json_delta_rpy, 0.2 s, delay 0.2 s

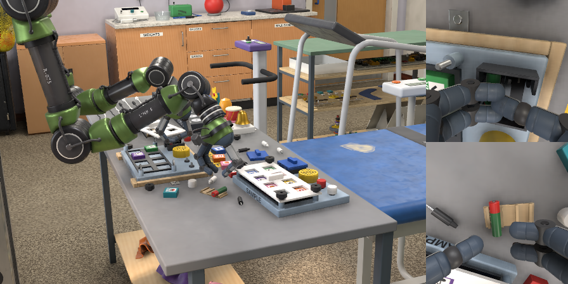R 490 -392 855, 0 0 -100, -54 84 0, 24, tips 0 -22 130, 12 20 130, -12 20 131. L 456 -23 833, -20 0 -98, 98 1 -20, 0, tips 0 4 126, 12 -2 126, -12 -1 126. Base. Camera 69 -1721 1387, 28 91 -30, 95 -30 -3

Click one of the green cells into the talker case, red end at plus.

{"right": {"position": {"x": 0.3, "y": -0.5, "z": -0.1}, "grip": 0.20}, "left": {"position": {"x": 0.6, "y": 0.0, "z": 6.1}}}
